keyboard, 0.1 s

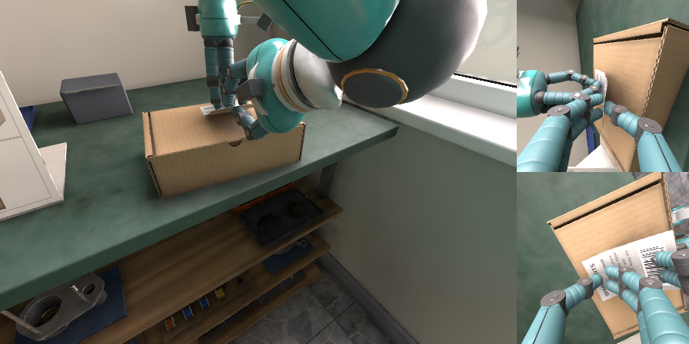R -60 145 398, -1 100 -7, 6 -7 -100, 3, tips 0 -9 143, 12 11 146, -12 11 147. L -29 129 323, -44 47 76, 18 88 -44, 0, tips 0 8 145, 12 -7 146, -12 -7 146. Base. Head -27 38. Camera 1034, 0 61 79, 100 0 0

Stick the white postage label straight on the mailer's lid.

R> z7 thumb 0 -1 0 L> z4 thumb 0 2 0 index 0 -2 0 middle 0 -2 0
